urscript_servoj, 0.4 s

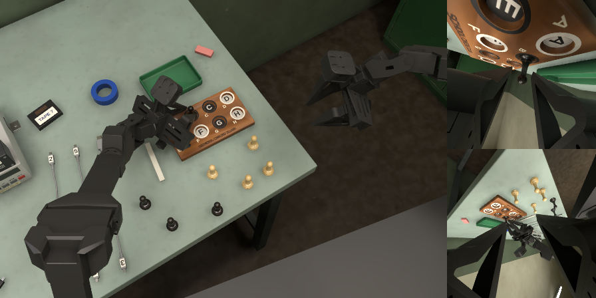R joints 44 15 95 35 38 -55, 396 -50 160, 17 65 -74, -97 24 -1, 43. L joints 21 33 98 86 33 -112, 548 164 45, 38 -72 -58, 88 47 -1, 28. Camera 35 278 939, 40 -16 -90, -36 -93 0
servoj([0.7608, 0.2621, 1.6597, 0.6182, 0.6604, -0.9556]) # right
rq_move(89) # right
servoj([0.3693, 0.5763, 1.7059, 1.5020, 0.5679, -1.9492]) # left
rq_move(146) # left

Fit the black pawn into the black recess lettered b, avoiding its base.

servoj([0.3534, 0.5069, 1.7183, 1.3995, 0.5868, -1.8339]) # left
rq_move(130) # left
